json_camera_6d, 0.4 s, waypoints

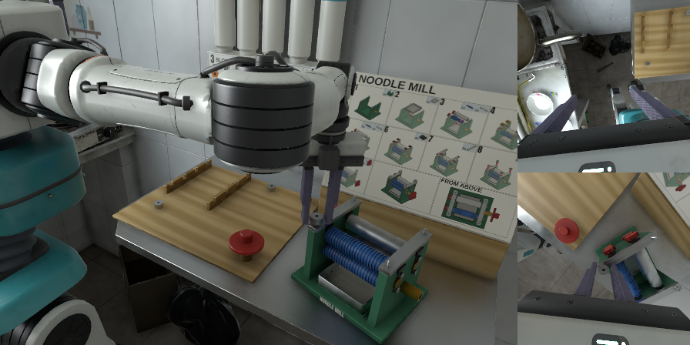R 111 83 708, -2 88 47, 100 0 4, 33. L -528 -315 919, -2 88 47, 87 25 -42, 128. Base. Camera 578, 2 -88 -47
{"right": {"position": [0.111, 0.083, 0.708], "rotation": [-0.036, -0.473, 0.880, 0.999, 0.004, 0.043], "gripper": 0.033}, "left": {"position": [-0.528, -0.315, 0.919], "rotation": [0.487, -0.405, 0.774, 0.873, 0.249, -0.419], "gripper": 0.128}, "base": [0.000, 0.000, 0.000]}

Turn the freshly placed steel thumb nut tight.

{"right": {"position": [0.112, 0.084, 0.708], "rotation": [-0.840, -0.273, 0.469, 0.543, -0.389, 0.745], "gripper": 0.033}, "left": {"position": [-0.528, -0.315, 0.919], "rotation": [0.487, -0.405, 0.774, 0.873, 0.249, -0.419], "gripper": 0.128}, "base": [0.000, 0.000, 0.000]}
